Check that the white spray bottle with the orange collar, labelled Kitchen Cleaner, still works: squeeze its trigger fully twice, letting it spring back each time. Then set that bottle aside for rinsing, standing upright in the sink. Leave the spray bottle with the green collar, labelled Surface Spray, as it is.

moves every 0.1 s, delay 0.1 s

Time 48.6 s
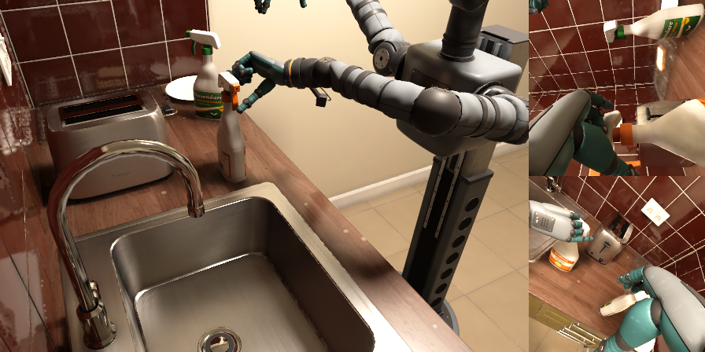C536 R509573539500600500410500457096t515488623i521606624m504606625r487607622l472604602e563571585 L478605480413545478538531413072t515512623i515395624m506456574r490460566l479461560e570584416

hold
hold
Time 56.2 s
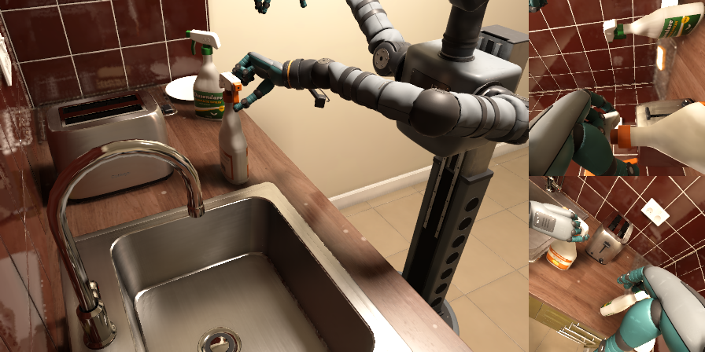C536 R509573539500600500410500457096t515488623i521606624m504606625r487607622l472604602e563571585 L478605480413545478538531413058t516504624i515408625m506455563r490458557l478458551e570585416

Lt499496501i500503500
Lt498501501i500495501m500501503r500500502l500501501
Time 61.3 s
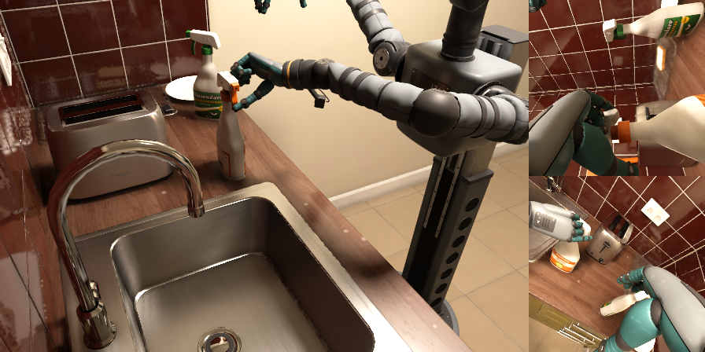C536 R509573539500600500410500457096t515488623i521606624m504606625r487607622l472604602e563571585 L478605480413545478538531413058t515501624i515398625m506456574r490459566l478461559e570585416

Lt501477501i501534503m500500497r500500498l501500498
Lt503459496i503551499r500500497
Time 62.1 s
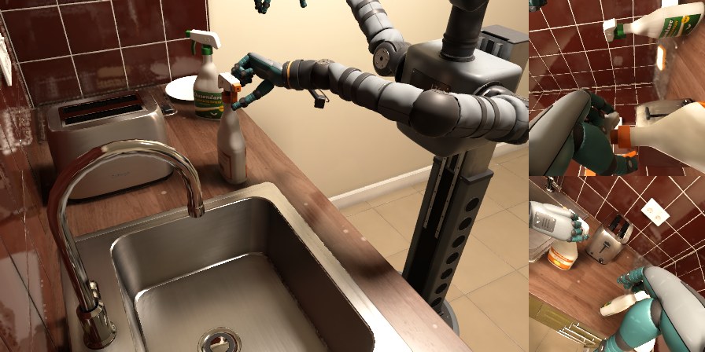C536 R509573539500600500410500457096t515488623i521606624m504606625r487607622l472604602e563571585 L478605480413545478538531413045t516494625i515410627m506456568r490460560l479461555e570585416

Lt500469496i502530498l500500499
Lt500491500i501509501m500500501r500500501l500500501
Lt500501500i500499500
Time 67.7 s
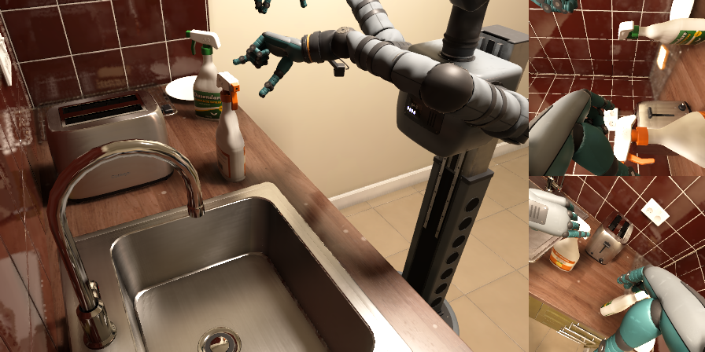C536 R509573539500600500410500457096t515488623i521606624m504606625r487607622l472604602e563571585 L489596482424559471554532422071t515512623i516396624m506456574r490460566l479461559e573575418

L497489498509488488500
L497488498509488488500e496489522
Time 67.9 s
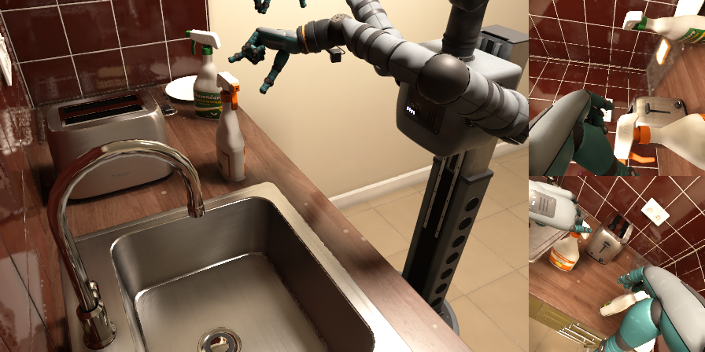C536 R509573539500600500410500457096t515488623i521606624m504606625r487607622l472604602e563571585 L488594482433567469564532430071t515512623i516396624m506456574r490460566l479461559e573572422

L497489498509488490500
L497490498509488491500
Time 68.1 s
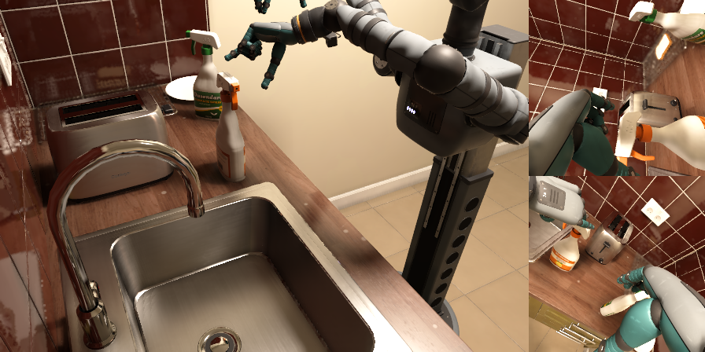C536 R509573539500600500410500457096t515488623i521606624m504606625r487607622l472604602e563570585 L487592481442575468573530439071t515512623i516396624m506456574r490460566l479461559e572570426

L497492497511488492500
L497493496512488494500
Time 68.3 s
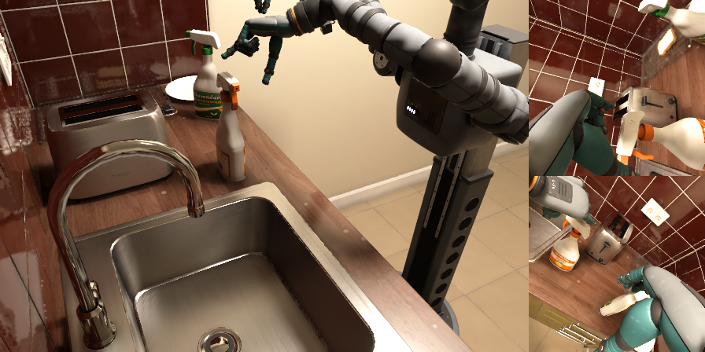C536 R509573539500600500410500457096t515488623i521606624m504606625r487607622l472604602e563570585 L486590481451581469580528448071t515512623i516396624m506456574r490460566l479461559e571569430

L497494496513488495500
L497494497513488495500
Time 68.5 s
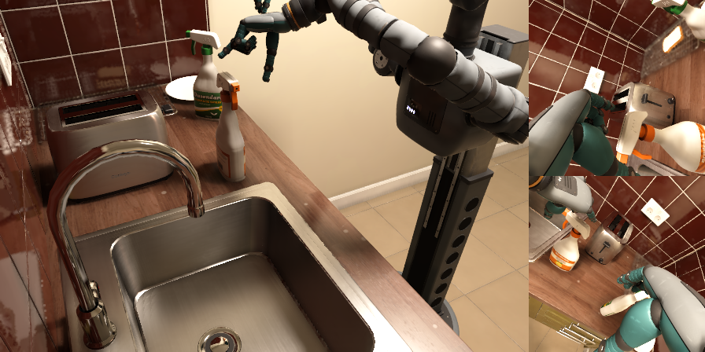C536 R509573539500600500410500457096t515488623i521606624m504606625r487607622l472604602e563570585 L485589480458586472586529458071t515512623i516396624m506456574r490460566l479461559e571569433

L497494497513488494500
L497494496513488494500
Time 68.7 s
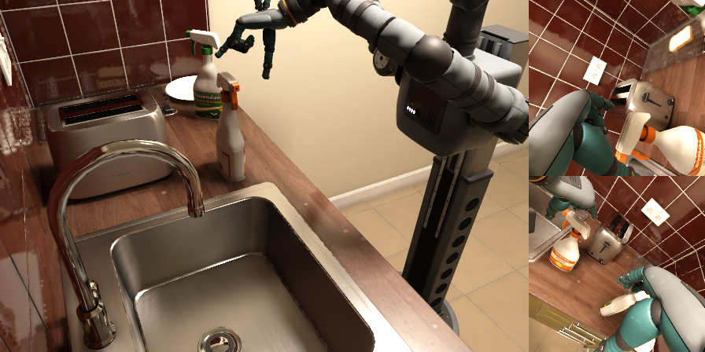C536 R509573539500600500410500457096t515488623i521606624m504606625r487607622l472604602e563570585 L485588480464591478591528470071t515512623i516396624m506456574r490460566l479461559e570569436

L498494496513488495500
L498494496513488496500
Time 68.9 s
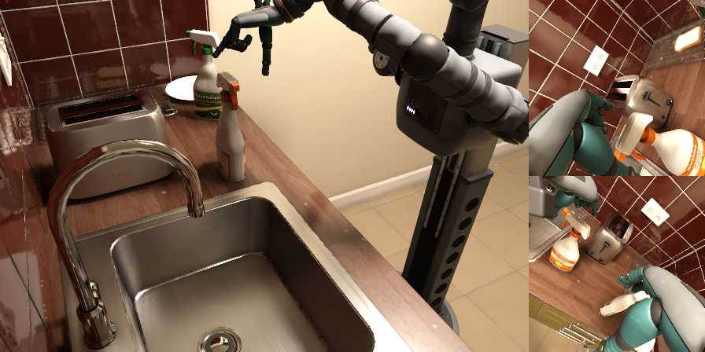C536 R509573539500600500410500457096t515488623i521606624m504606625r487607622l472604602e563570585 L484587480471594484595526481071t515512623i516396624m506456574r490460566l479461559e569569439

L498496496513488498500
L499498496514488501500
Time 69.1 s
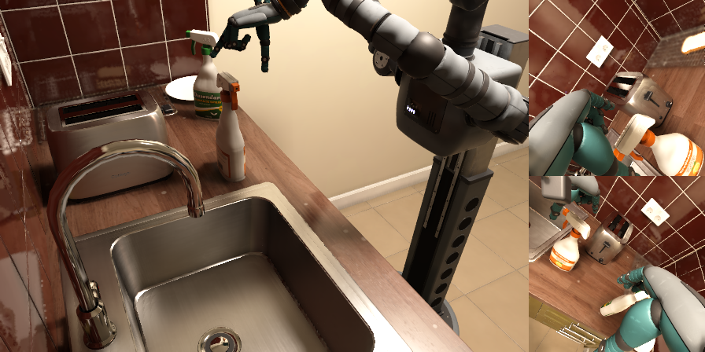C536 R509573539500600500410500457096t515488623i521606624m504606625r487607622l472604602e563570585 L483586479475596491597524492071t515512623i516396624m506456574r490460566l479461559e569569441

L499499495514488502500
L499499495514488502500
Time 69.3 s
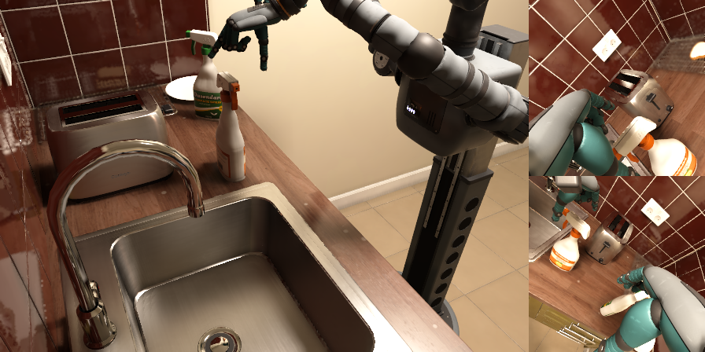C536 R509573539500600500410500457096t515488623i521606624m504606625r487607622l472604602e563570585 L482586479475597499597525504071t515512623i516396624m506456574r490460566l479461559e568570441

L499499496514488502500
L499499496514489502500
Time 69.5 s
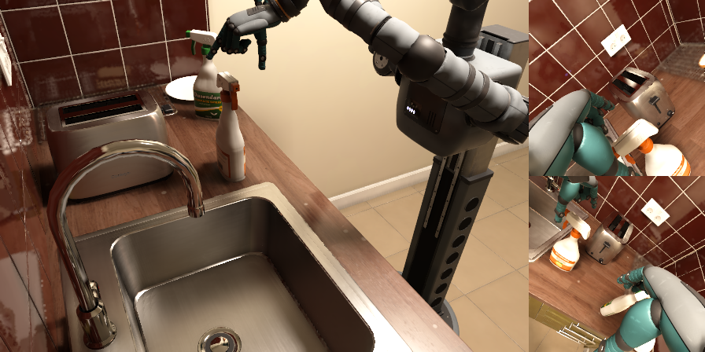C536 R509573539500600500410500457096t515488623i521606624m504606625r487607622l472604602e563570585 L481585478473596508596525516071t515512623i516396624m506456574r490460566l479461559e568570440

L499499496513490501500e501500498
L500500497511491501500
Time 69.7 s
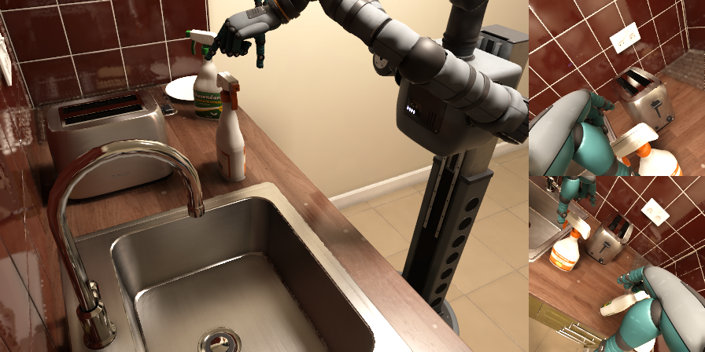C536 R509573539500600500410500457096t515488623i521606624m504606625r487607622l472604602e563570585 L481585478472595515594524526071t515512623i516396624m506456574r490460566l479461559e568570438

L501499497508492501500
L501500498506494501500
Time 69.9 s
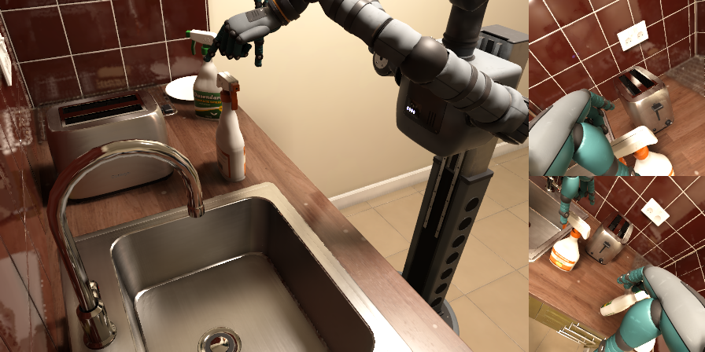C536 R509573539500600500410500457096t515488623i521606624m504606625r487607622l472604602e563570585 L480585478470593521591522534071t515512623i516396624m506456574r490460566l479461559e569570438

L501500498504497501500
hold
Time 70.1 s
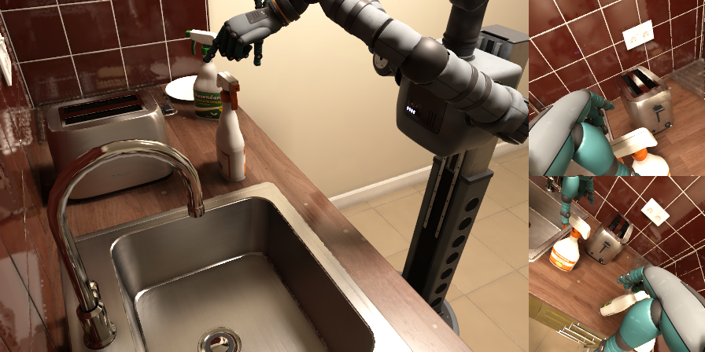C536 R509573539500600500410500457096t515488623i521606624m504606625r487607622l472604602e563570585 L480585477469592523590521539071t515512623i516396624m506456574r490460566l479461559e569570437

hold
L503499500
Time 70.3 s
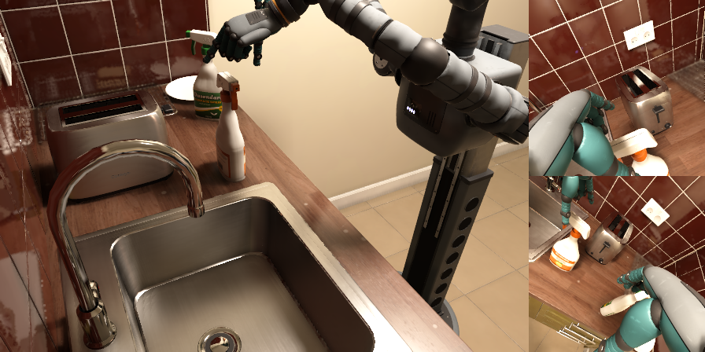C536 R509573539500600500410500457096t515488623i521606624m504606625r487607622l472604602e563570585 L480585477468592524590521539071t515512623i516396624m506456574r490460566l479461559e569570437

hold
hold
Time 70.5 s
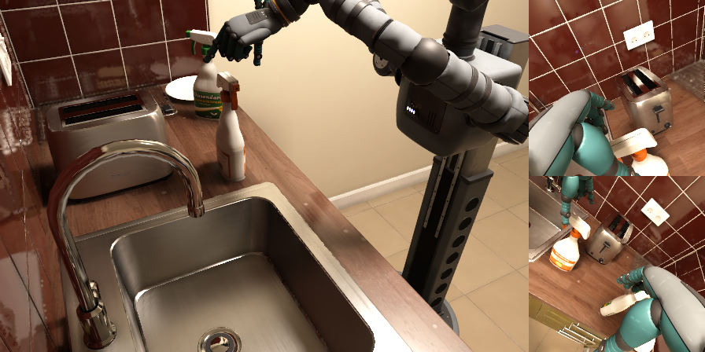C536 R509573539500600500410500457096t515488623i521606624m504606625r487607622l472604602e563570585 L480585477468592524590521539071t515512623i516396624m506456574r490460566l479461559e569570437

Li501498500m500500507r500501502
Li503498499m499494525r499501519l501502508
Li504499500m498470545r498486543l500497531
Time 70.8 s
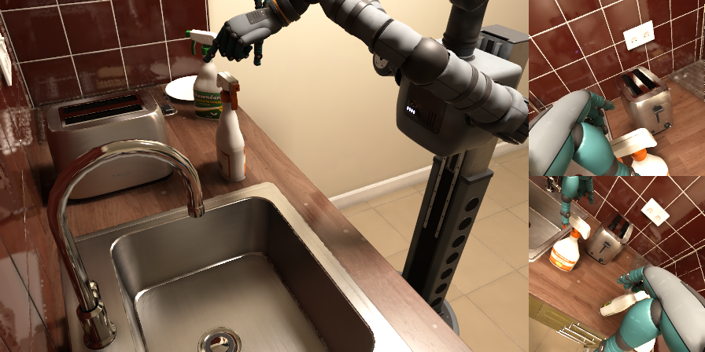C536 R509573539500600500410500457096t515488623i521606624m504606625r487607622l472604602e563570585 L480585477468592524590521539071t515512623i516395624m506457576r490460566l479461559e569570437

Li504499500m498445542r497449552l496470547
Lm499450523r498435534l491441536
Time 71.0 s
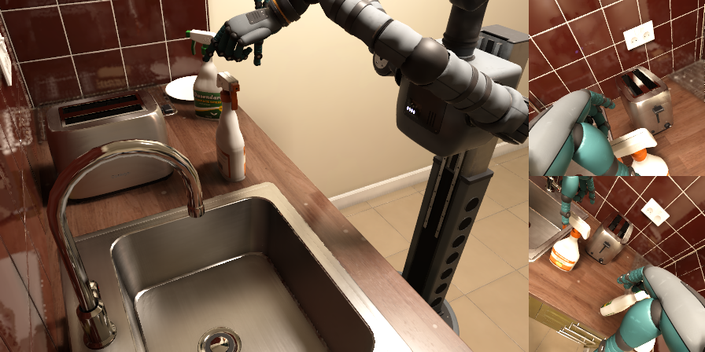C536 R509573539500600500410500457096t515488623i521606624m504606625r487607622l472604602e563570585 L480585477468592524590521539075t515512623i518394624m505450602r489461588l481463571e569570437

Lm500469506r500455512l491443513
Lm500485499r500480499l497464494
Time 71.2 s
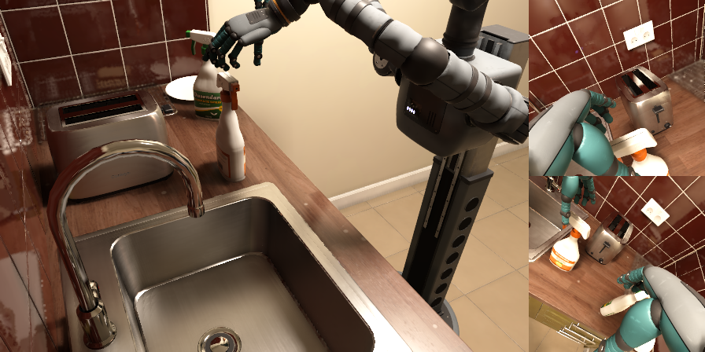C536 R509573539500600500410500457096t515488623i521606624m504606625r487607622l472604602e563570585 L480585477468592524590521539096t515512623i521394624m504409626r487417623l474433609e569570437

Lr500491498l501487494
Lr500493499l501493496
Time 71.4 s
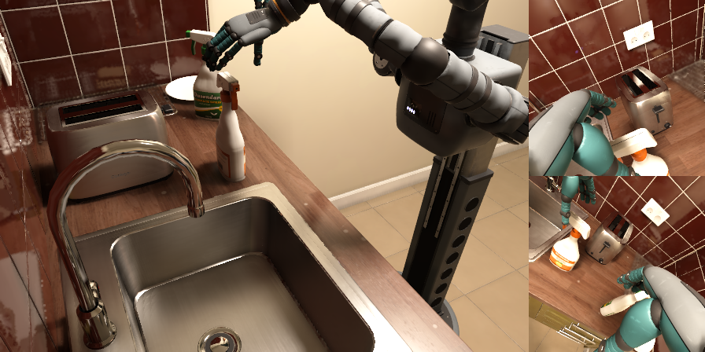C536 R509573539500600500410500457096t515488623i521606624m504606625r487607622l472604602e563570585 L480585477468592524590521539096t515512623i521394624m504398626r488400623l470402606e569570437

Lm500499500l501497498
L500504501t500489502i500510502m500507501r500506500l500502501
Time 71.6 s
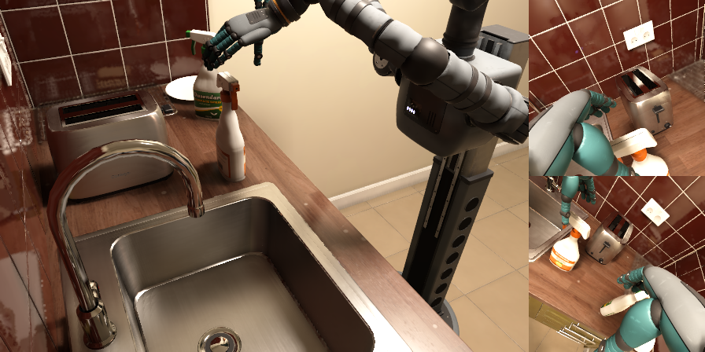C536 R509573539500600500410500457096t515488623i521606624m504606625r487607622l472604602e563570585 L480585477468592524590521539096t515512623i521394624m504394625r488394622l472397603e569570437

L497514503500499500500t500483502i500515502m500512501r500512500l501508504
L495521505t500484501i500515501m500512500r500511500
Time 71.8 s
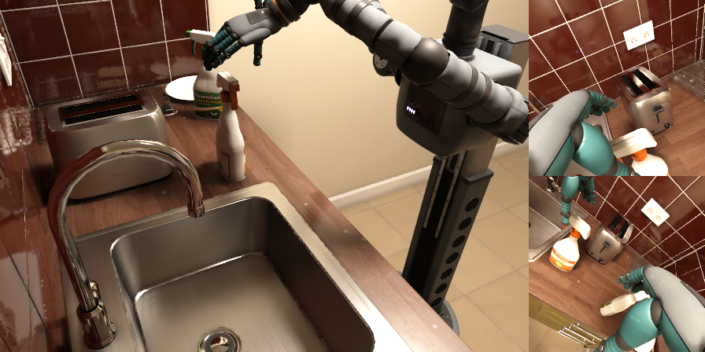C536 R510573539500600500410500457096t515488623i521606624m504606625r487607622l472604602e563570585 L480586478468592524590521539096t515510623i521396625m504395625r488395622l472396602e569570437

L494522506500499500500t500488500i500510500m500511500r500511500l500505503
L495519504t500489500i500509500m500512500r500512500l500505503
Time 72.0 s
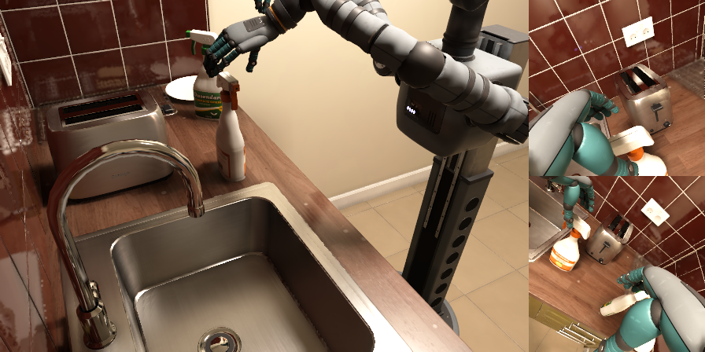C536 R509573539500600500410500457096t515488623i521606624m504606625r487607622l472604602e563570585 L478590479468592524590521539076t515497625i521408626m504405626r488404622l472402606e567573437

L498513502t500486500i500510500m500512500r500511500l500510503
L500507501t500487500i500510500m500512500r500512500l500510502
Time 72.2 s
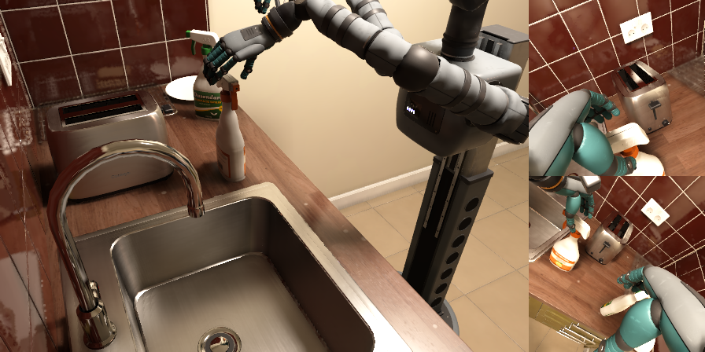C536 R509573539500600500410500457096t515488623i521606624m504606625r487607622l472604602e563570585 L476595480468592523589521540064t515491624i521414626m504411626r488411622l472404607e566575438

Lt500490500i500511500m500512500r500512500l500511501
Lt500491500i500512500m500512500r500512500l499506499
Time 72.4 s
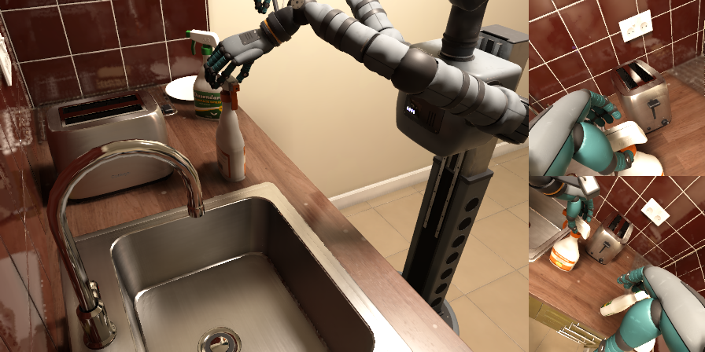C536 R509573539500600500410500457096t515488623i521606624m504606625r487607622l472604602e563570585 L476597480468592523589521540047t515482625i521420626m504419626r488418622l473415610e566575438

Lt500491500i500514500m500513500r500512500l500504498
Lt500490500i500513500m500513500r500512500l500506499
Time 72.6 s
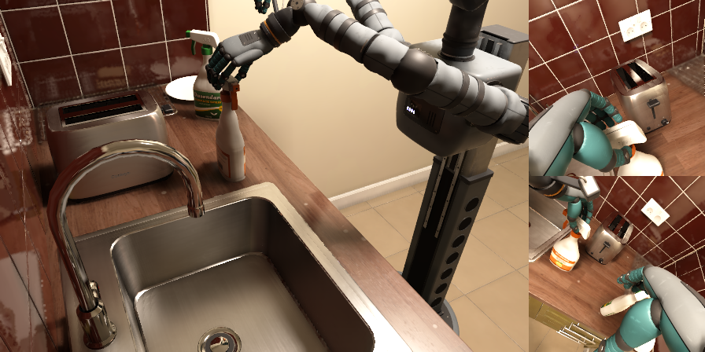C536 R510573539500600500410500457096t515488623i521606624m504606625r487607622l472604602e563570585 L476597480468592523589521540035t515477625i521428626m504427626r488426622l473420610e566576438

Lt500497500i500507500m500506500r500506500l500511500
Lt500500499i500504499r500506500l500512500
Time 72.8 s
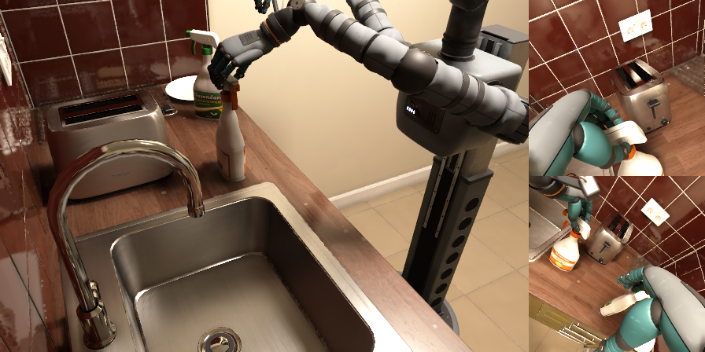C536 R509573539500600500410500457096t515488623i521606624m504606625r487607622l472604602e563570585 L476597480468592523589521540022t515472625i521435626m504435626r488433622l473422609e566576438

Lt501485495i500510496m500503498r500507500l500514500
Lt503470488i499517493m501507496
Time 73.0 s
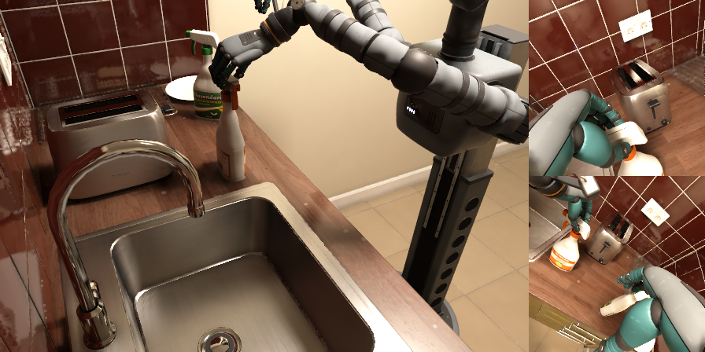C536 R509573539500600500410500457096t515488623i521606624m504606625r487607622l472604602e563570585 L476597480468592523589521540022t515473625i521436627m504437626r488437622l472431609e566575438

Lt505458480i499523491m501511495r500506498l500506500
Lt505458479i499524490r501508497
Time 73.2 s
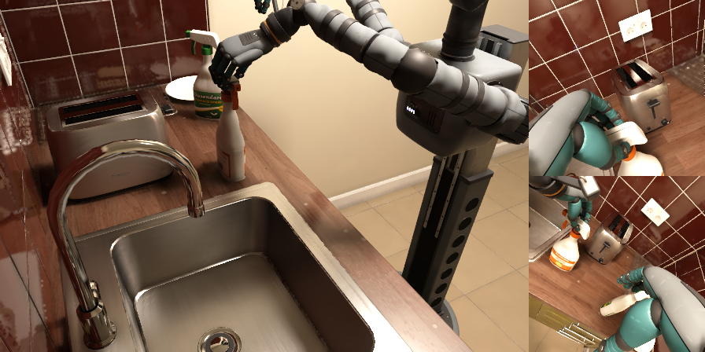C536 R509573539500600500410500457096t515488623i521606624m504606625r487607622l472604602e563570585 L476597480468592523589521540019t516472624i521437626m504438625r487439623l472439609e566576438

L502495499i499525490l501503499
L502486499t503460481
